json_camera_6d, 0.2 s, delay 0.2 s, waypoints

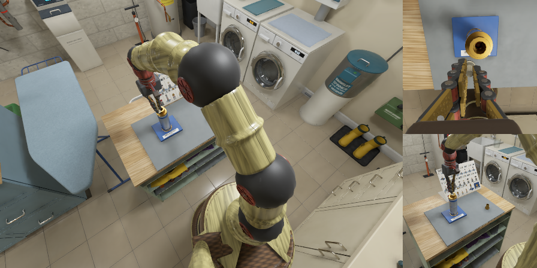R -225 -137 827, -1 49 87, 82 -50 29, 9. Camera 1732, 0 -49 -87
{"arm": {"position": [-0.225, -0.137, 0.827], "rotation": [-0.574, -0.716, 0.396, 0.818, -0.496, 0.289], "gripper": 0.009}}

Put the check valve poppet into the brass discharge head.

{"arm": {"position": [-0.223, -0.164, 0.843], "rotation": [-0.574, -0.715, 0.399, 0.819, -0.495, 0.290], "gripper": 0.000}}
